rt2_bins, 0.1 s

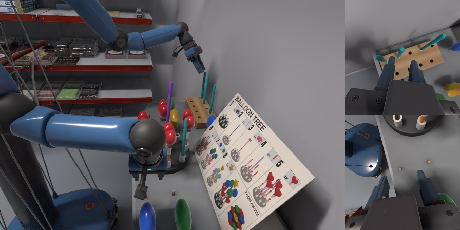R 527 -140 140, -10 38 -92, 97 26 0, 58. L 629 524 239, 56 -10 -82, -17 -99 1, 30. Base. Camera 644 -562 622, -12 84 -53, 98 17 6

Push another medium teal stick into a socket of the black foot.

0 128 128 128 128 128 128 98 130 136 125 129 127 135 173 128 128 128
